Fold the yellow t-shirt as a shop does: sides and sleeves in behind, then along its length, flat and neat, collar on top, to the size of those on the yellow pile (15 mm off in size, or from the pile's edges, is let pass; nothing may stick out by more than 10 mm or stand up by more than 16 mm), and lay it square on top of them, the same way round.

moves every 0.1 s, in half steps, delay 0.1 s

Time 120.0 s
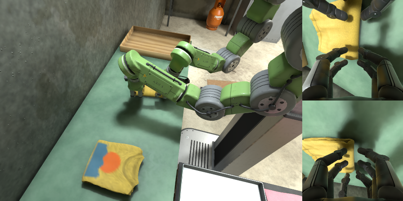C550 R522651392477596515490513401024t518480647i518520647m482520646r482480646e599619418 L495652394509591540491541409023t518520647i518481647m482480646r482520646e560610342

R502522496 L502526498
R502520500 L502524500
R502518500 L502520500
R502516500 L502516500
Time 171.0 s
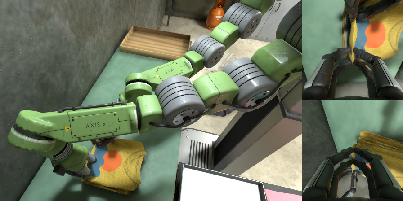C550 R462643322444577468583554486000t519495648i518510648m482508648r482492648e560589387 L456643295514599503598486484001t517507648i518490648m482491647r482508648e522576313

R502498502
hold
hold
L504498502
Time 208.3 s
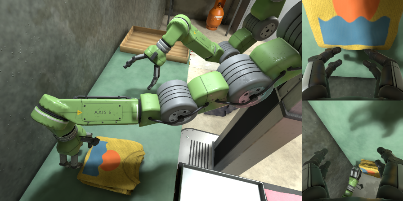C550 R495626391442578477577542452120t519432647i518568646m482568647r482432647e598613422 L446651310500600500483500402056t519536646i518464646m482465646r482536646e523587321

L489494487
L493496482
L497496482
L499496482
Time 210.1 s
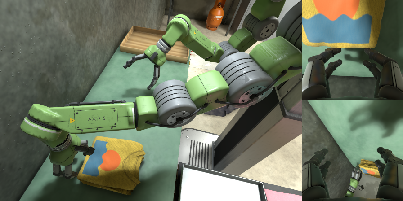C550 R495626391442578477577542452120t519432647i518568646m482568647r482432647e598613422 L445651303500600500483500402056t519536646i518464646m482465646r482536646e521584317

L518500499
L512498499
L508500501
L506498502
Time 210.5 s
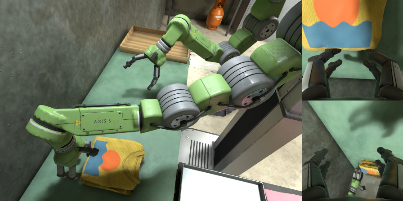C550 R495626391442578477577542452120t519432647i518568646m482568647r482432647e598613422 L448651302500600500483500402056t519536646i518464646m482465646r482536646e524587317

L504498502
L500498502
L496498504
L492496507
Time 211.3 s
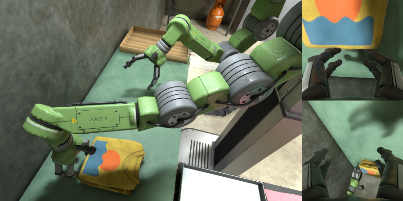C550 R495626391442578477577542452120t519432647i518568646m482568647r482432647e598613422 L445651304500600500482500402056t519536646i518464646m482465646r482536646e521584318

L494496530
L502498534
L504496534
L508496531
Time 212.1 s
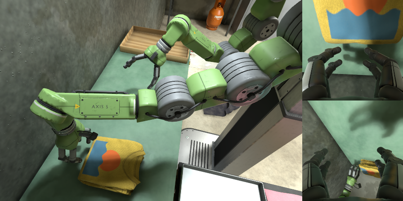C550 R495626391442578477577542452120t519432647i518568646m482568647r482432647e598613422 L445651315500600500483500402056t519536646i518464646m482465646r482536646e522586323

L507496510
L506498504
L508500501
L512498499
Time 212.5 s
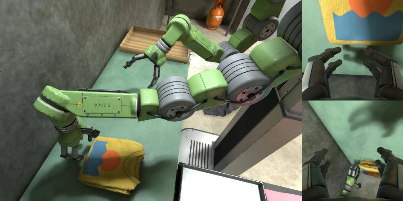C550 R495626391442578477577542452120t519432647i518568646m482568647r482432647e598613422 L446651317500600500483500402056t519536646i518464646m482465646r482536646e523587324

L514498499
L516500497
L516500499
L516500499
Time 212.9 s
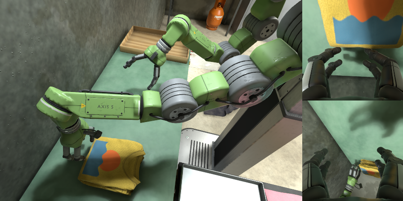C550 R495626391442578477577542452120t519432647i518568646m482568647r482432647e598613422 L448651316500600500483500402056t519536646i518464646m482465646r482536646e525589324

L514498499
L514500499
hold
hold
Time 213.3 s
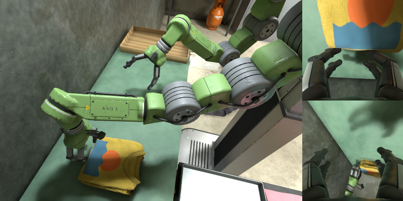C550 R495626391442578477577542452120t519432647i518568646m482568647r482432647e598613422 L450651316500600500483500402056t519536646i518464646m482465646r482536646e528591324

hold
L500498502
L496496502
L490492503
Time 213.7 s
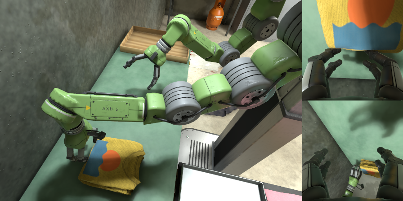C550 R495626391442578477577542452120t519432647i518568646m482568647r482432647e598613422 L450651316500600500483500402056t519536646i518464646m482465646r482536646e527591324

L484488501
L484486499
L486480497
L492476495
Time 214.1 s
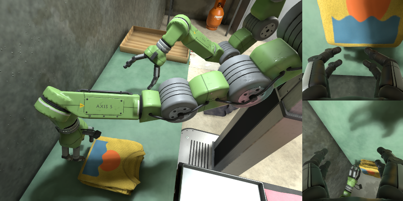C550 R495626391442578477577542452120t519432647i518568646m482568647r482432647e598613422 L447650316500600500482500402056t519536646i518464646m482465646r482536646e524588324

L497476492
L501480492
L502484494
L502490498
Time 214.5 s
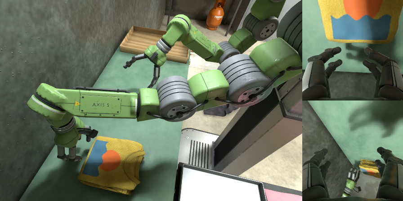C550 R495626391442578477577542452120t519432647i518568646m482568647r482432647e598613422 L446646314500600500483500402056t519536646i518464646m482465646r482536646e523585323

hold
hold
L504496502t500503500i500497500m500497500r500503500
L508492499t500508500i500491500m500491500r500509500
L512488499t500513500i500486500m500486500r500514500
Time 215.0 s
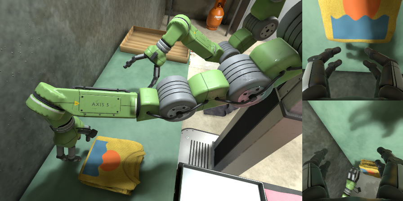C550 R495626391442578477577542452120t519432647i518568646m482568647r482432647e598613422 L446645314500600500483500402059t519538646i518463646m482463646r482537646e523585323

Re498498500 L518486499t500515500i500485500m500485500r500515500e510516499
L528482496t500510500
L538480493
L547478491i500498500
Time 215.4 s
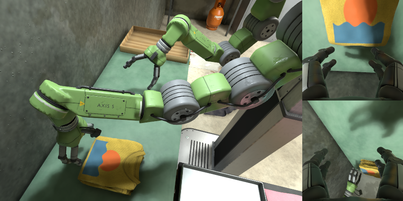C550 R495626391443578477577542452120t519432647i518568646m482568647r482432647e598613422 L450642313500600500483500402090t519553647i518447646m482448646r482553647e526588323

L559480490500502498500m500499500
L575482487
L585484484
L595488479
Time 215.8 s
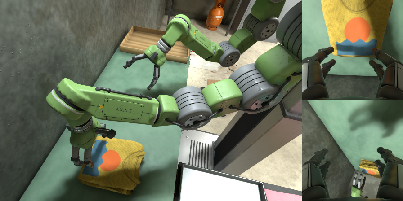C550 R495626391443578477577542452120t519432647i518568646m482568647r482432647e598613422 L462638310499600500482500402092t519554647i518446646m482446646r482554647e535594322

Re496500500 L599490479500500498500e580514500
Re498502500 L603496479e586502504
L599502481
L593508481
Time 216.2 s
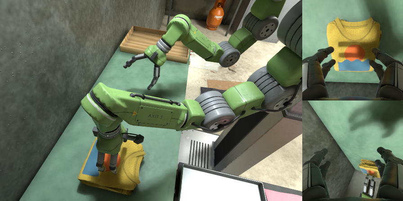C550 R495626391442578477577542452120t519432647i518568646m482568647r482432647e598613422 L482637306499600500482499402092t519554647i518446646m482446646r482554647e552597322

L581512484
L569516485
L555520488
L541520491
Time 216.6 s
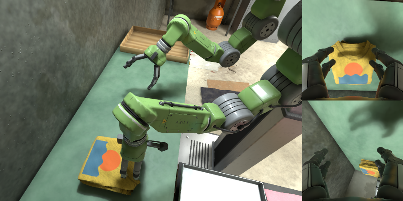C550 R495626391442578477577542452120t519432647i518568646m482568647r482432647e598613422 L498639302499600500482500402092t519554647i518446646m482446646r482554647e567600324

L530518496
L520516499
L514514499
L508510499
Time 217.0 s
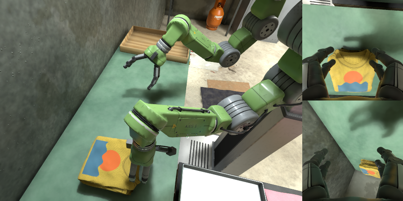C550 R495626391442578477577542452120t519432647i518568646m482568647r482432647e598613422 L503643301500600500482500402092t519554647i518446646m482446646r482554647e572603325

L504506500
hold
hold
hold
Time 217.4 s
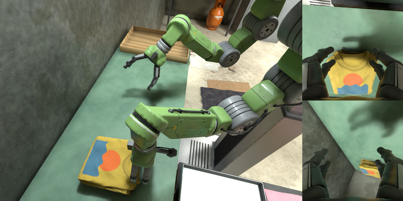C550 R495626391442578477577542452120t519432647i518568646m482568647r482432647e598613422 L503645301500600500482500402092t519554647i518446646m482446646r482554647e573604325

L502502502
L502506502
L502510502
L502514500
L504518500
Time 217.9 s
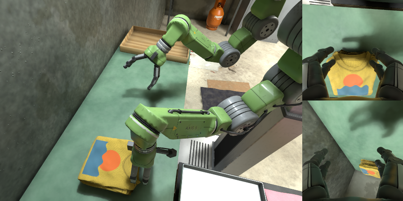C550 R495626391442578477577542452120t519432647i518568646m482568647r482432647e598613422 L503646301500600500482500402092t519554647i518446646m482446646r482554647e573604325

L504518500
L502516502
L502512500
L500508502500502500500
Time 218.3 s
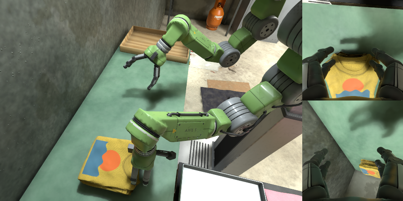C550 R495626391442578477577542452120t519432647i518568646m482568647r482432647e598613422 L503650301500600500482500402092t519554647i518446646m482446646r482554647e574606325

hold
L498500500
L498502498500502502500
L496502498
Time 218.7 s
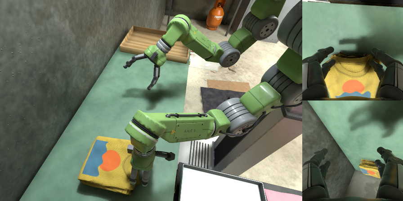C550 R495626391442578477577542452120t519432647i518568646m482568647r482432647e598613422 L503651301501600500481500402092t519554647i518446646m482446646r482554647e573607325

L494502498500502500500
L494502498500504500500
L496502500
L498502500
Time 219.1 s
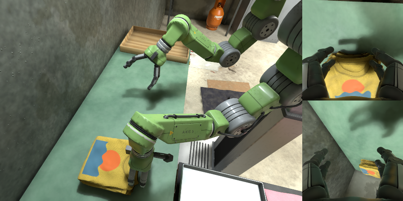C550 R496626391442578477577542452120t519432647i518568646m482568647r482432647e598613422 L502652300500600500479500402092t519554647i518446646m482446646r482554647e572607325

L498504500r500501500
Lm500501501
hold
L502500502
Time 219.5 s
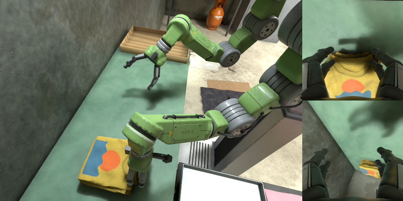C550 R496626391442578477577542452120t519432647i518568646m482568647r482432647e598613422 L501652300500600500478500402092t519554647i518446646m482445646r482554646e572607325

L502496502m500502501
L502490500
L502482500498500500500
L502476500m500501500
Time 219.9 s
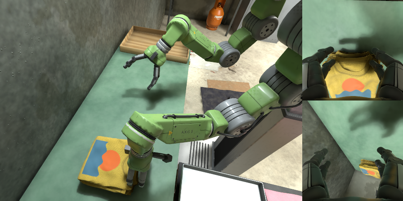C550 R495626391442578477577542452120t519432647i518568646m482568647r482432647e597613422 L501651300500600500478500402092t519554647i518446646m482446647r482554646e572607325

L502474502m500500499
L502474502
L502478502
L502482502m500499500
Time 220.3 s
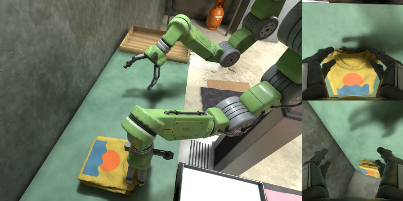C550 R495626391442578477577542452120t519432647i518568646m482568647r482432647e598613422 L501646300500600500478499402092t519554647i518446646m482447647r482554647e571605324

L502488500
hold
hold
L502498502
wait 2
L500496498
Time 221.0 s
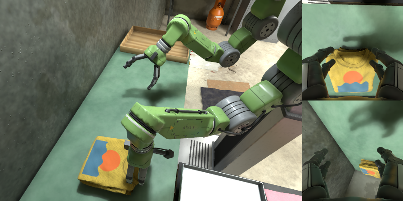C550 R495626391442578477577542452120t519432647i518568646m482568647r482432647e598613422 L501644300500600500478500402092t519554647i518446646m482446647r482554647e571603324

L496494496502500500500
L489490491504500498500
L483486485506498498500
Re500502500 L477482482508498499500e469470482
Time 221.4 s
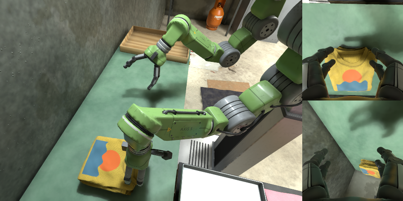C550 R495626391442578477577542452120t519432647i518568646m482568647r482432647e598613422 L499643299501600501478502402092t519554647i518446646m482446647r482554647e569602323

L474482478508498499500e466468480
Re500500500 L472486478510498497500e462466477
L470490478510496497500
L470496480512496499500
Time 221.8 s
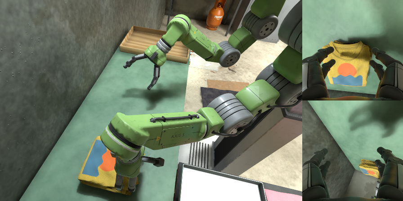C550 R496626391442578477577542452120t519432647i518568646m482568647r482432647e598613422 L493640294503600508480509402092t519554647i518446646m482446647r482554647e562596319

L472502480512496499500
L479510483512498499500
L483516487510496499500
L487522493510496499500
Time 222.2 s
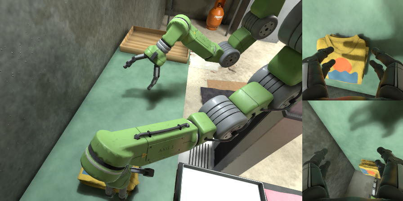C550 R495626391442578477577542452120t519432647i518568646m482568647r482432647e598613422 L488642291504598517483518403092t519554647i518446646m482446647r482554646e554592314

L492524497508498497500
L496524498508498499500
L500522500506498500500
L502518500504498500500
